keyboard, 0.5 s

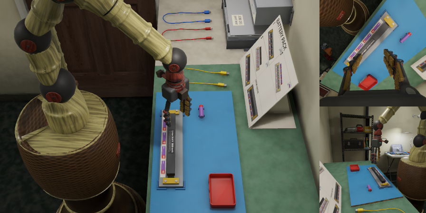R -8 1146 992, 0 100 0, 73 0 68, 74. Camera 1320, -5 74 67, 100 6 0

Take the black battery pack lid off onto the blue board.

> a18 f50 s15 e32 x27
